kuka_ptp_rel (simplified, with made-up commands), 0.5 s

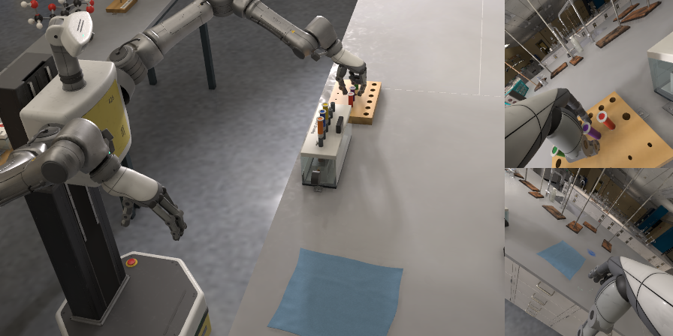R joints 99 107 -72 90 -76 79 -172, 520 -498 303, 0 0 -100, 100 0 0, 104, tips 9 -10 133, 25 112 135, 7 113 135, -11 113 131. L joints 101 73 -114 85 91 -35 37, 773 454 62, 0 0 -100, -100 0 0, 17, tips 15 -27 134, 16 -74 135, 7 -47 80, -11 -43 71. Torso joints 642. Base. Camera 1076 -1348 1184, -28 74 -61, 95 28 -9

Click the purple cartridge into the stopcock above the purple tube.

L: PTP_REL {A1 -0.20, A2 -0.16, A3 -0.03, A4 0.00, A5 -0.30, A6 0.20, A7 0.34}
L: GRIP(8.4)
L: SET_thumb({thumb_x 1.2, thumb_y -6.3, thumb_z 0.0})
L: SET_index({index_x 0.2, index_y 7.1, index_z 0.1})
